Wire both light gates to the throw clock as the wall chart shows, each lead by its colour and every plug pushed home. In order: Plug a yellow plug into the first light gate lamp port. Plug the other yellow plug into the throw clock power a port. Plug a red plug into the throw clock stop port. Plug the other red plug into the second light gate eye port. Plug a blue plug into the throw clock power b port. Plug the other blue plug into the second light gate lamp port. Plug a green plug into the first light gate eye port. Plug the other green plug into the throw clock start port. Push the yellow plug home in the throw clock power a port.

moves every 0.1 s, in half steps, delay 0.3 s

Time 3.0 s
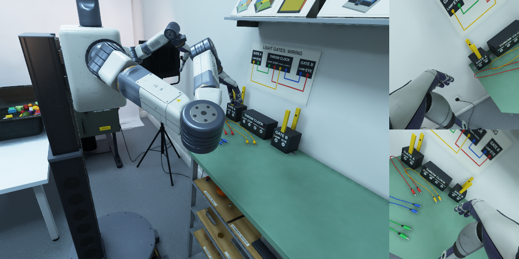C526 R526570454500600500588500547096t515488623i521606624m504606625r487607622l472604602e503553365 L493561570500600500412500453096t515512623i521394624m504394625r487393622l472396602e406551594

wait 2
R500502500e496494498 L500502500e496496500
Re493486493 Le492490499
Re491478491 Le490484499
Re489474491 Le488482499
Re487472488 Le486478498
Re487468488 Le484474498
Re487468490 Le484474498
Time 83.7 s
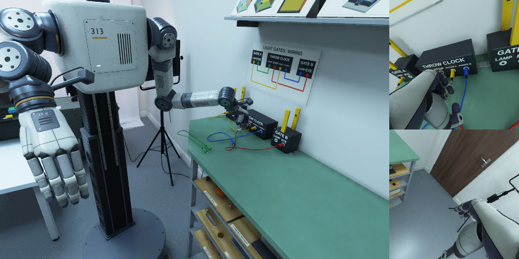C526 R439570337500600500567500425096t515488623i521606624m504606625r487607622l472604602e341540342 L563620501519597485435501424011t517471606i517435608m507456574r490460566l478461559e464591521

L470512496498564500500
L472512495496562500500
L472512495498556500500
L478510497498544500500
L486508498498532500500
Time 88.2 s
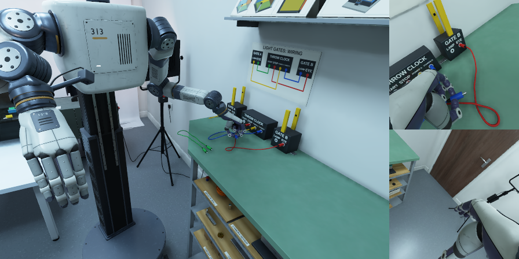C526 R439570337500600500567500425096t515488623i521606624m504606625r487607622l472604602e341540342 L553627490511596474402505479000t519463606i519442608m507455563r490457556l478458551e452578541

L536482482497434506500e568536434
L534486482495434505500e566536419
L535488480498434504500
L535492480498434504500e557532378
L535498478497434506500
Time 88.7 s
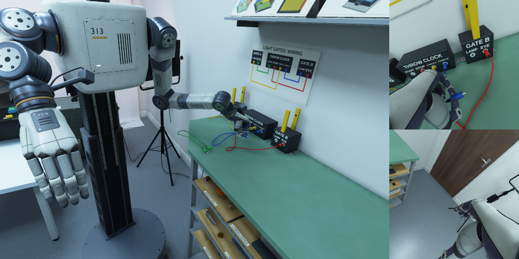C526 R439570337500600500567500425096t515488623i521606624m504606625r487607622l472604602e341539342 L562622486520596479427500432000t519463606i519442608m507455563r490457556l478458551e461590522

L535504480495434505500
L535510480495434505500
L537512480497434506500
L535514480497436506500
L535514480497434506500e576470420
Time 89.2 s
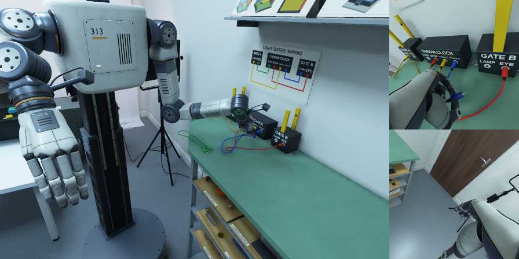C526 R439570337500600500567500425096t515488623i521606624m504606625r487607622l472604602e342540342 L571622482525596488475495403000t519463606i519442608m507455563r490457556l478458551e476596496

L535516480496434504500e579464429
L538514484496438504500
L540514489496446504500
L546512503498464504500
L552510518500482502500
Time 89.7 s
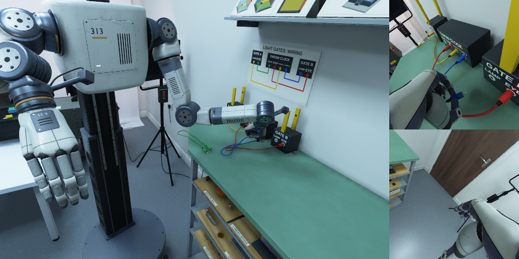C526 R439570337500600500567500425096t515488623i521606624m504606625r487607622l472604602e341540342 L579625477525597499530492405000t519463606i519442608m507455563r490457556l478458551e493591475

L551506526500494500500
L542502521
L525500513
hold
hold
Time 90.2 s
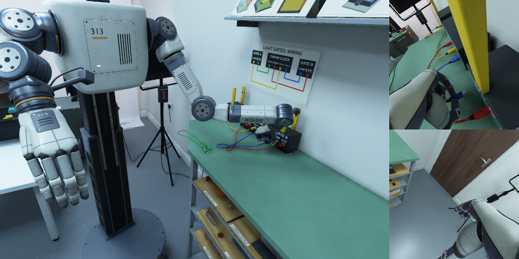C526 R439570337500600500567500425096t515488623i521606624m504606625r487607622l472604602e341540342 L591628480523597504551491414000t519463606i519442608m507455563r490457556l478458551e510581469

hold
L500500500
L502500500
L504500500500496500500
L504500500
L504500502500494502500
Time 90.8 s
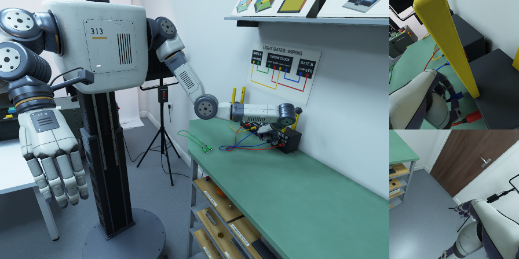C526 R439570337500600500567500425096t515488623i521606624m504606625r487607622l472604602e341540342 L593628481523597503550491414000t519463606i519442608m507455563r490457556l478458551e513579469

L504500502500494502500
L506498503
L508500503500496500500
L511500505
L513500508
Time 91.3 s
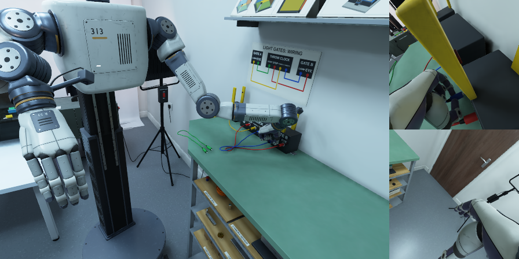C526 R439570337500600500567500425096t515488623i521606624m504606625r487607622l472604602e341540342 L594628481522597504553491416000t519463606i519442608m507455563r490457556l478458551e515578469

L513500508
L513500508
hold
hold
hold
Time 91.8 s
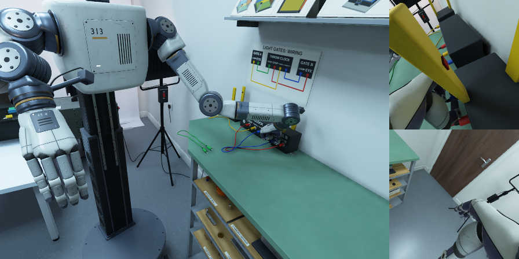C526 R439570337500600500567500425096t515488623i521606624m504606625r487607622l472604602e341540342 L596628482522597505555492417000t518463606i519442608m507455563r490457556l478458551e517575469

L509500505500498500500t503489495i502511493
L513500508t504484491i503516489
L519498508500496500500t504483490
L521500511i502518488
L521500513500496500500t505482490
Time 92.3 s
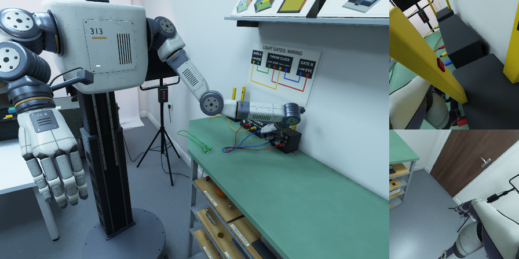C526 R438570337500600500567500425096t515488623i521606624m504606625r487607622l472604602e341540342 L596628482522597505555492417000t517463605i520441608m507455563r490457556l478458551e518575469

L523500513
L519500510
L517500510t504483490i503518489
L517500510500500498500
hold
